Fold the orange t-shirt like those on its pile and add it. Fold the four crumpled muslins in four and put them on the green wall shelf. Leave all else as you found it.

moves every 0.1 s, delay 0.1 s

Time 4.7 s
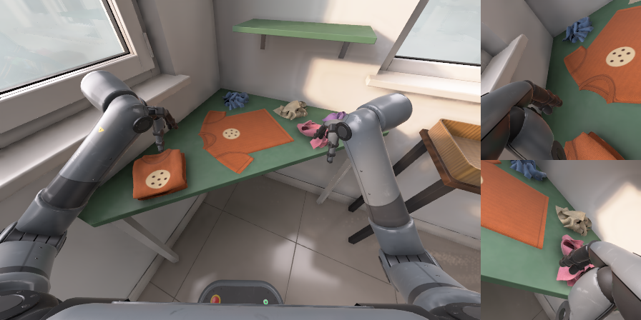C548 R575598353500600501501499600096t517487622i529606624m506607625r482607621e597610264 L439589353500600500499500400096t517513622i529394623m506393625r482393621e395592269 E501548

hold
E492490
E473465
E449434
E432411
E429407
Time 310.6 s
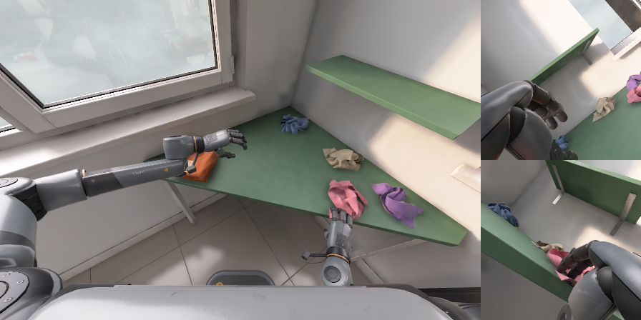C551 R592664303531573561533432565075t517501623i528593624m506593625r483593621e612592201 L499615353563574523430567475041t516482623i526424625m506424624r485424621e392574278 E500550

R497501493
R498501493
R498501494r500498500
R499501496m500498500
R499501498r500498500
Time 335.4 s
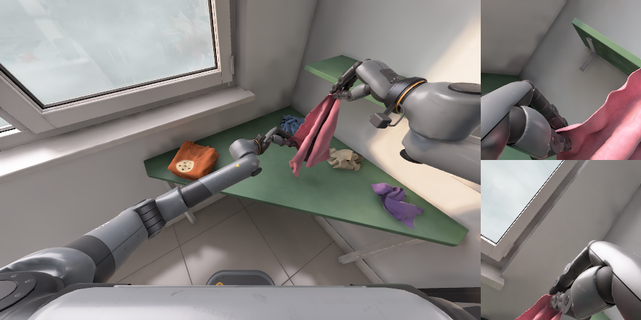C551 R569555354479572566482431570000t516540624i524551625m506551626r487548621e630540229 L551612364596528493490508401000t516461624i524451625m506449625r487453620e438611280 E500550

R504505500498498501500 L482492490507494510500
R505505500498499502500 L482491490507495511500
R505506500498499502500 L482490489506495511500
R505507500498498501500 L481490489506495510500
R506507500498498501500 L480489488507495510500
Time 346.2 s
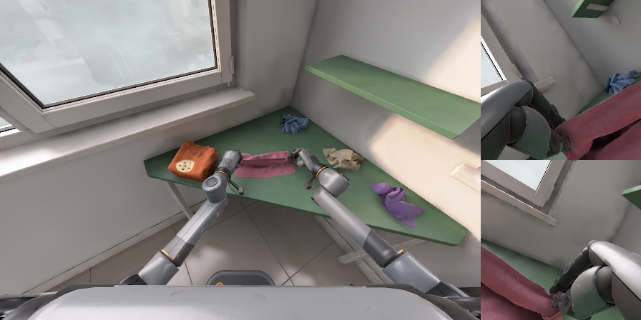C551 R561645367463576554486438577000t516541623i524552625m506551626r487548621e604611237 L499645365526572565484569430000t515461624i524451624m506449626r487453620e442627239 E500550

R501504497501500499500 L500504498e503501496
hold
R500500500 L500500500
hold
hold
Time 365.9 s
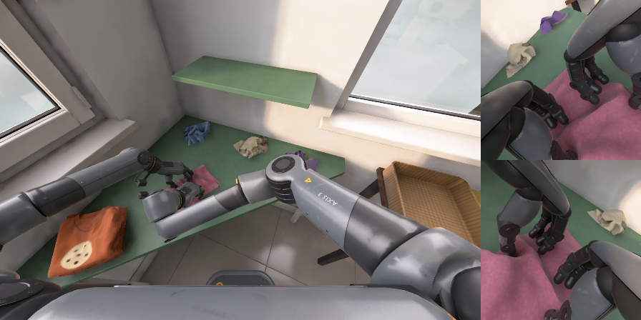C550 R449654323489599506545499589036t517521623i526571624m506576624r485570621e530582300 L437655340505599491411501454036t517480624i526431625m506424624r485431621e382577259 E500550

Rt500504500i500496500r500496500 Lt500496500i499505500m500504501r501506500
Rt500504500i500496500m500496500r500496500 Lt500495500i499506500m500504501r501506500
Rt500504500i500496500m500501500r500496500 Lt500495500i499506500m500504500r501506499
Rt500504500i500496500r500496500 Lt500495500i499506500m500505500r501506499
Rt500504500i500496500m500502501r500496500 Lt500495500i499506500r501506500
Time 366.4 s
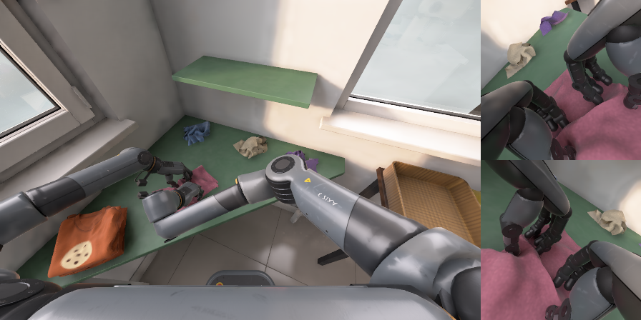C551 R449654323489599506545499589027t517526624i525565624m506574624r486564621e530582300 L437655340505599491411501454024t517474624i525439625m506429624r486441621e382577258 E500550

Rt500504500i500496500r500496500 Lt500495500i499507500m500504501
R500504500t500504500i500495500m500501501r500496500 L499504500t500494500i499507500m500504501r500505500
Rt500504500i500495500r500496500 Lt500494500i499508499m500504501r501506500
Rt500504500i500495500r500496500 Lt500494500i499508498m500505500r501506500
Rt500504500i499494500r500496500 Lt500493499m500505500r500505500
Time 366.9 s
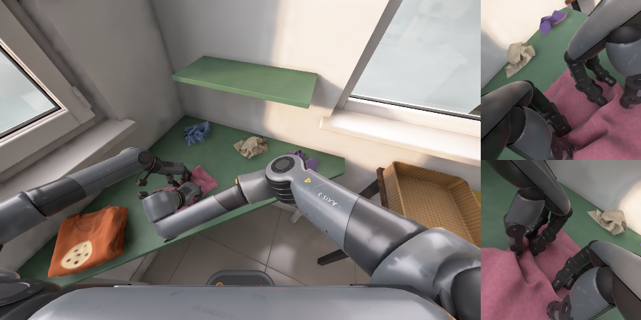C550 R449654323489599506545499589019t517531624i525559625m506575624r486558621e530582300 L437655340505599491411501454012t517469624i524447626m506435625r487448622e382577259 E500550

Rt500505500i499494500r500495500 Lt500497499m500505500
Rt500505500i499494500r500495500 Li500502499m500505500
Rt499505500i499493499r500495500 Lm500506500
Rt499505500i499493498r500495500 Lt501488497i500505498m500502499r500498499
Rt500506499m500502501r501494499 Lt502477493i499511496m500504498
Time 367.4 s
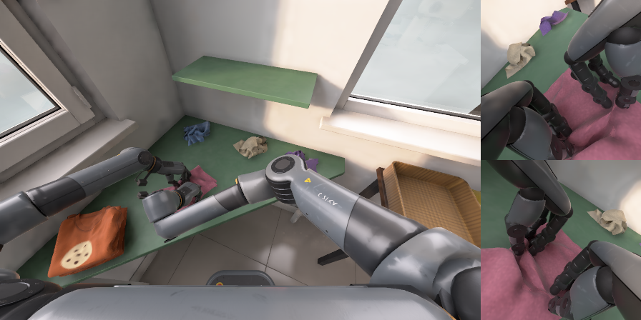C550 R449654323489599506545499589011t517536624i524553626m506574624r487553622e530582300 L437655340505599491411501454008t516470624i524449625m506440625r487452622e382577259 E500550

R499505499t500504499i500496499m500501501r500499499 L497504500t504469488i499516493m500506497
Rt501515495i499490497m500497500r500505499 Lt503470488i499518492m500507497
Rt503524489i499484493m500494499 Lm500507497r500501500
R500504499t504530486i498480491m500492498 Li498519491r500502500
R500504499r500499499 Lt504472488i498520491m500505498
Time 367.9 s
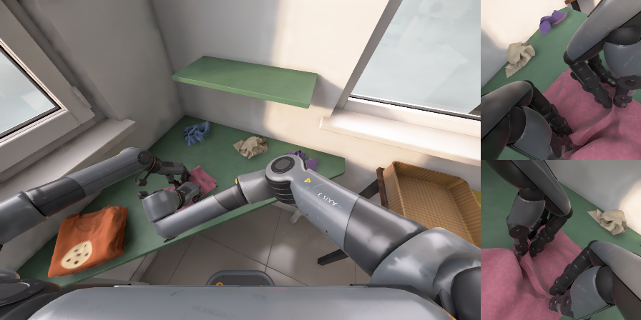C550 R449654323489599506545499589007t516539623i524552625m506572623r487556621e530582300 L437655340505599491411500454001t517463623i524448625m506443623r487449621e382577259 E500550

R501504500r500496498 L499504501t504472487m500505498r500502500
Rm500497500
R500504500t506525488
hold
hold
R500505500
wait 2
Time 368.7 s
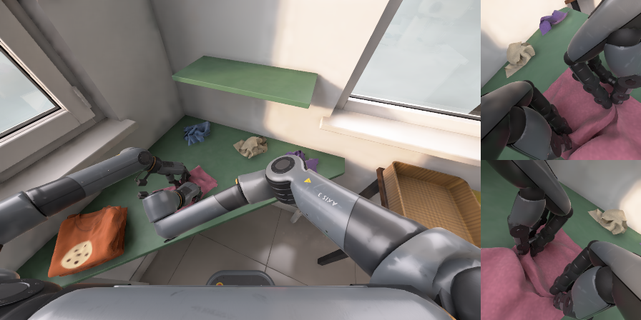C550 R449654323489599506545499589002t514543622i524553626m506569623r487553619e530582300 L437655340505599491411500454000t517462623i524448625m506444623r487451621e382577259 E500550

hold
R500504500
hold
hold
R500505499 L498504501r500501500
hold
R500504500
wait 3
R500505499
hold
hold
R500502500 L498502501
R500499500500500499500 L498499500501500499500
R500494500502500499500 L498494500501499498500
R499489500503499499500m500496499 L499489500502499497500
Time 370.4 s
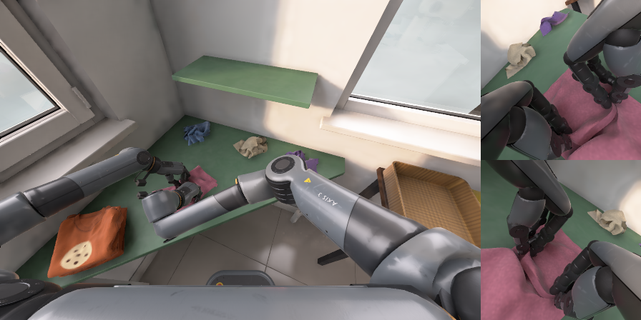C551 R449653323490599507545498589000t512547621i524553626m506569623r487553619e530581299 L437653339506599491412502453000t517462623i524448625m506444623r487452621e382576257 E500550

R500484501503499498500i498479491 L500484499502499497500
R500483501503499498500t508518491 L500483499502499497500
R500484500503500498500 L500484500502499496500
R500486501503500498500m500498499 L500487499501499497500
R500490501t509517492 L500490499501499498500
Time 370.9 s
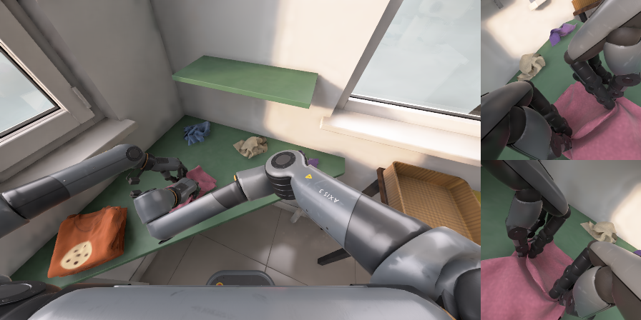C551 R449645323493599513544492590000t511551619i524548624m506567623r487553619e530578300 L437645339512599495413508452000t517462623i524448625m506444623r487452621e380572254 E500550

R500493500501500499500 L501493500501499498500
R500496500
hold
Rt509517492
L500500500
Rm500497499 L500499500
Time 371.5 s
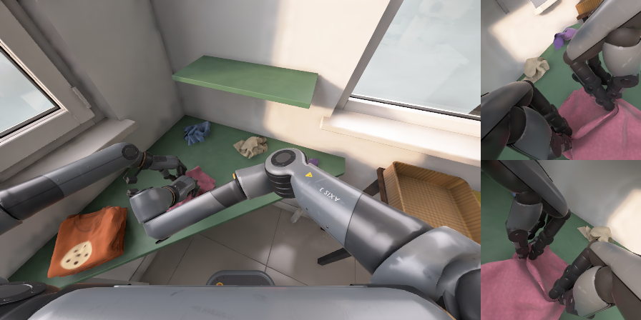C551 R449643324494599513543490590000t511551619i524548624m506567623r487553619e530577301 L438644339514599496413510451000t517462623i524448625m506444623r487452621e379571253 E500550

R501498500501499500500 L500497500501500499500
R501495499503499499500 L500495500501500498500
R501491499504499499500 L500492500502499496500
R501489499504498499500e499490504 L500489500503498495500
R501488500505498498500e499491503 L501488500503498494500
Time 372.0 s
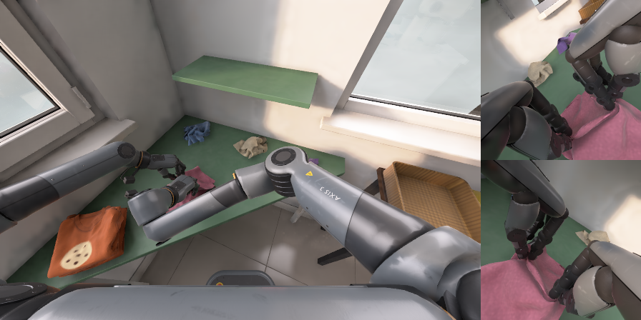C551 R450639323495598518541485590000t511551619i524548624m506567623r487553619e530575302 L438640339519598499415516450000t516462623i524448625m506444623r487452621e378570251 E500550

R502488500505498498500e499494502 L501488500503499495500
R502491499503499498500 L500490500503499496500
R501494500502499499500 L500494500501499497500
R500496500 L501497500500500498500
R501499500501500500500
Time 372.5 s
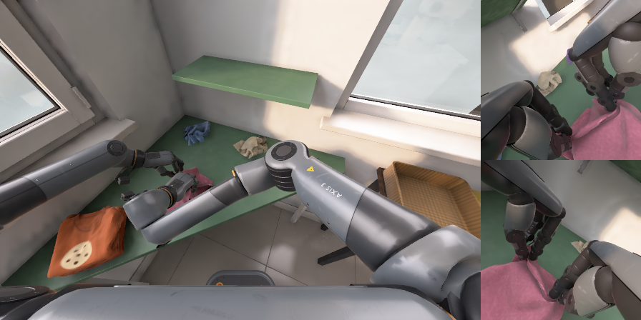C551 R450635324496597524539479590000t511551619i524548624m506568623r487553619e529573302 L438635339526597503417524450000t516462623i524448625m506444623r487452621e378569248 E500550

R500500500 L500500500
hold
hold
hold
R501500500 L500499500
L500498501501500500500t503480491i499513494m500501499r500496500
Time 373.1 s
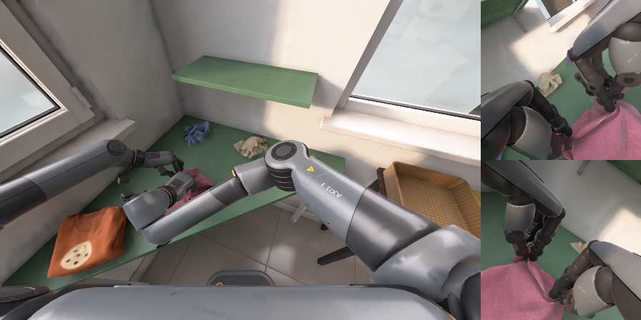C551 R450635324496597524539479590000t511551619i524548624m506568623r487553619e529573302 L438635339526597503417524450000t516462623i524448625m506444623r487452621e378569248 E500550

L499497501t501498498i500495500m500492501r499484502
R501499500500499499500 L499497501501500499500t500515500i502484500m500487501r498480501
L498496501t500520501i502482500m500486501r498479500
R501498500 L498496500501500498500i501485500m500490501r499489499
R501498500501500500500t509517492 L498496500t500508501i501491500r499494499
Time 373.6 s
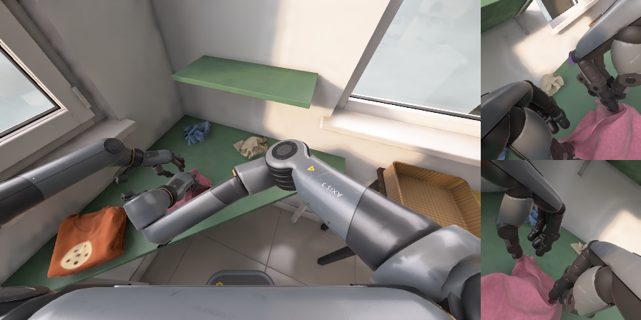C551 R450635324497597524538479590000t511552619i523546623m506568623r487553619e530573303 L437633340528596505417526450031t517477623i526431625m506429624r485429622e377568247 E500550

R502498500 L498496500501499498500i500496499
R503496501501498499500 L497494499501499498500
R504493503502497498500m500496499 L495494498502499497500
R507488505503496498500 L493493497503499496500
R510484507504495498500 L491493497503499495500
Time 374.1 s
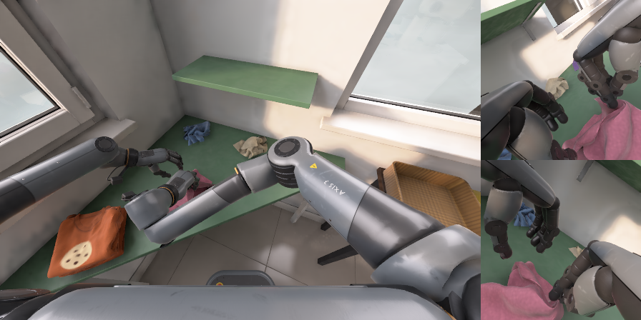C551 R453631325498596528534475591000t511553619i523545623m506568624r487553619e532570304 L435630339532594509420532450036t517480624i526427624m506427625r485427621e377568244 E500550

R512480508505493498500 L490492497504498495500e498497489
R514478510506492498500e516480510 L490491496505498494500e498498487
R515475511507492497500e518476510 L490491495505498493500
R515474512507492497500e521476509 L489491495505498493500
R515474512507491498500e523476508 L490491495505498493500
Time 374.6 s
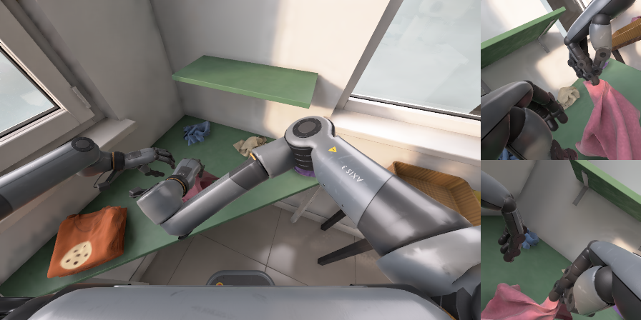C551 R460618331498592538519463591000t511553619i523544623m506568624r487553619e541560310 L430625337542589519426545451036t517480624i526427624m506427625r485427621e376568237 E500550

R515474512506491498500 L491492496505498493500e503516483
R515474512506492498500 L493493497505498493500e504518483
R514475512506493499500 L494493497505498493500e505518485
R513477512506493499500 L495493497505498494500e506518486
R512477512505493499500 L496493497505498495500e506517487
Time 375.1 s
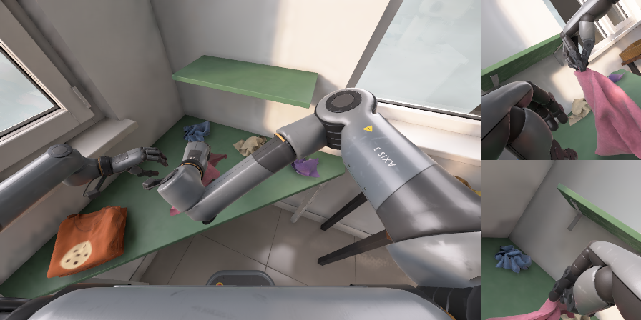C551 R467605338494587548504452588000t511553619i523544623m506568624r487553619e554547312 L426621336552581529434559453036t517480624i526427624m506427625r485427621e378576228 E500550

R511477512505494499500 L497493497504498495500e507517488
R511477512505494499500 L498494496504498495500e508517488
R511477512505493499500 L499494496505499495500e509518489
R511477513505493499500 L499494495505499495500e509517489
R511477514505494500500 L499494495504498495500e510516488
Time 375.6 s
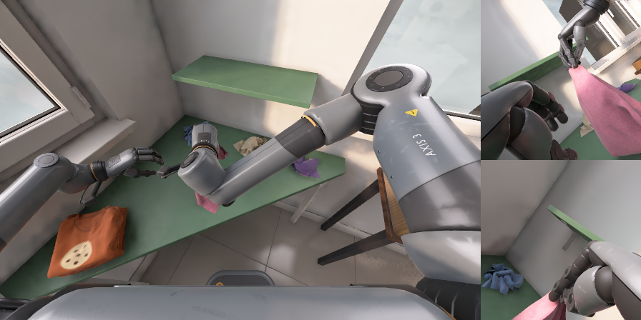C551 R473592345489583555492444582000t511553619i523544623m506568624r487553619e566537311 L425617334557573538442569457036t517480624i526427624m506427625r485427621e383586222 E500550

R511477514505494500500 L499494494504498495500e510516488
R510477514505494500500 L500495494505498495500e510514489
R510476514505494500500 L500494494505498495500
R510475515505494500500 L500494493505498495500
R510476515505493500500 L501495493504498495500e513515489
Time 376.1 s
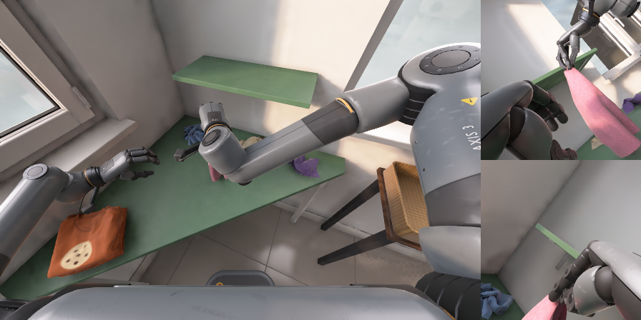C551 R478579353483577561483436575000t511553619i523544623m506569624r487553619e578531307 L425613331562564546450577461036t517480624i526427624m506427625r485427621e388593215 E500550

R510476516505493500500 L501495493504498495500e515517490
R510475516505494501500 L502495493505498495500e515516490
R510474517505495501500 L503495493505498495500e513513491
R509477515505495501500m500495498 L503496493504499495500
R506485509503496500500 L501497495502499497500
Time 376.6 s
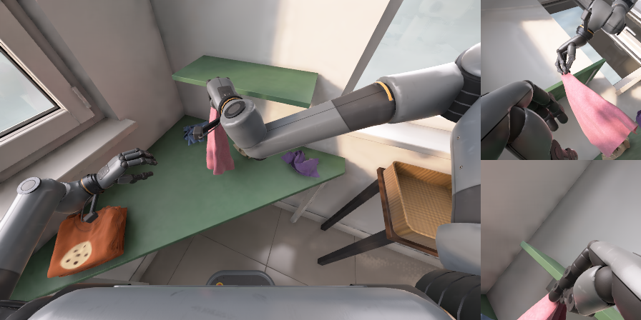C551 R483565362475571566475430567000t511553619i523544623m506569624r487553619e588526301 L426610327565554553458584466036t517480624i526427624m506427625r485427621e395600210 E500550

R502495503
hold
hold
hold
R500500500
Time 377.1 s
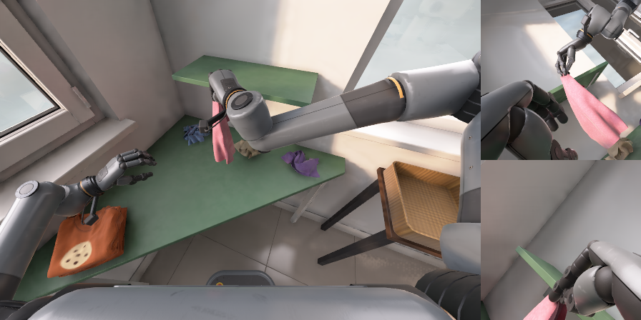C551 R483564362475571566474429566000t511553619i523544623m506569624r487553619e590526300 L426610327565553554459585466036t517480624i526427624m506427625r485427621e396600209 E500550

B495500499
B482500499
B467500500
L500498494501500500500 B456500501
L500497494 B453500501
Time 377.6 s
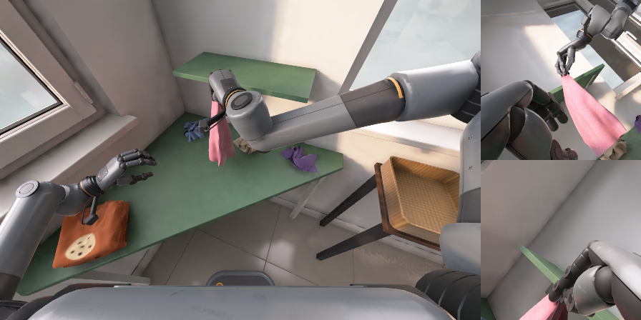C551 R483564362475571566474430566000t511553619i523544623m506569624r487553619e589526299 L426610326566553554459585466036t517480624i526427624m506427625r485427621e396600209 E500550

B458500500
B472500500
hold
hold
hold
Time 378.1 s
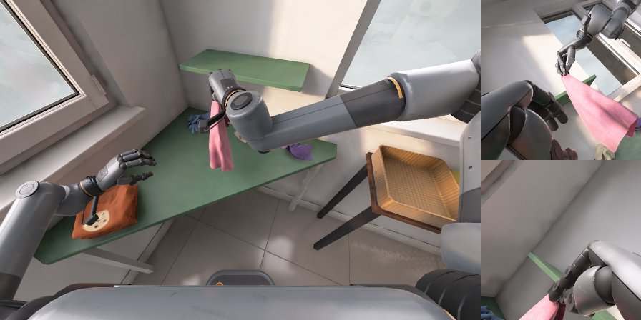C551 R483563362475571566474429566000t511553619i523544623m506569624r487553619e589526300 L426610327565553554459585466036t517480624i526427624m506427625r485427621e396600210 E500550

hold
hold
hold
hold
hold
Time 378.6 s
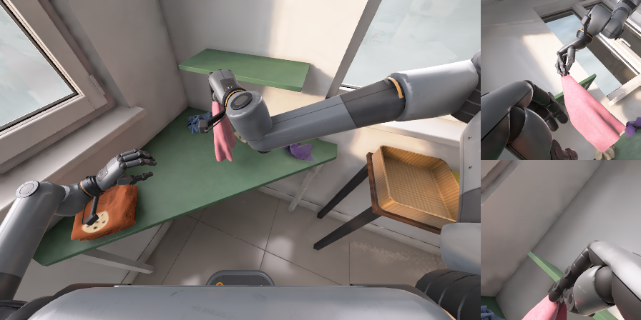C551 R483563362475571566474429566000t511553619i523544623m506569624r487553619e589526301 L426610327565553554459585467036t517480624i526427624m506427625r485427621e396600210 E500550

hold
hold
hold
hold
hold
